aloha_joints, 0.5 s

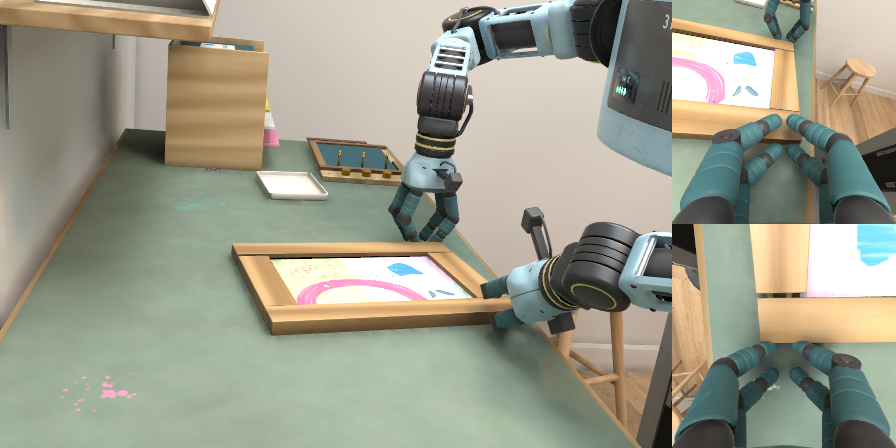R joints 69 66 -96 134 -114 80 -118, 319 -206 18, 1 -1 -100, 99 17 0, 12, tips 19 -14 131, 19 14 131, -19 14 131, -19 -14 131. L joints 9 71 -55 133 -87 30 -138, 274 66 29, 4 -83 -56, -97 -17 17, 4, tips 19 10 131, 19 -10 131, -19 -9 131, -19 10 131. Torso joints 672. Base. Camera 641 898 396, -16 -94 -31, -99 13 10
[0.166, 1.248, -0.955, 2.319, -1.523, 0.522, -2.405, 0.03, 0.019, 0.010, 0.131, 0.019, -0.010, 0.131, -0.019, -0.009, 0.131, -0.019, 0.010, 0.131, 1.210, 1.148, -1.671, 2.347, -1.995, 1.388, -2.059, 0.10, 0.019, -0.014, 0.131, 0.019, 0.014, 0.131, -0.019, 0.014, 0.131, -0.019, -0.014, 0.131, 0.672, 0.000, 0.000, 0.000]

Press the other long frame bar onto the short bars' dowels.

[0.144, 1.248, -0.944, 2.301, -1.444, 0.504, -2.494, 0.03, 0.019, 0.010, 0.131, 0.019, -0.010, 0.131, -0.019, -0.020, 0.135, -0.019, 0.012, 0.133, 1.210, 1.180, -1.666, 2.338, -1.978, 1.361, -2.109, 0.13, 0.022, -0.014, 0.132, 0.019, 0.017, 0.132, -0.019, 0.014, 0.132, -0.019, -0.014, 0.131, 0.672, 0.000, 0.000, 0.000]
